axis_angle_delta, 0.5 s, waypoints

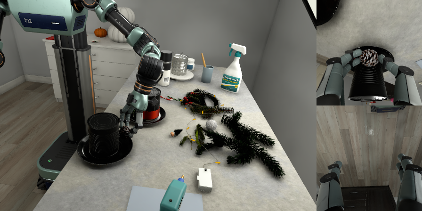R 544 -237 -7, 0 0 -100, 0 100 0, 126, tips 0 -75 146, 12 74 147, -12 74 147. L 499 511 57, 22 -26 -94, 77 64 0, 39, tips 0 29 146, 12 -25 147, -12 -28 146. Camera 1108 673 505, -87 -9 -48, -13 99 7

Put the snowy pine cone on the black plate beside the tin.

right position: 0.0 0.0 0.0; rotation: 0.84 -0.54 0.05 0.1
left position: 0.2 -0.2 -0.5; rotation: 0.14 -0.20 0.97 0.1; gripper: 2.4; thumb: 0.0 -0.6 -0.1; index: 0.0 0.4 -0.1; middle: 0.0 0.5 -0.1
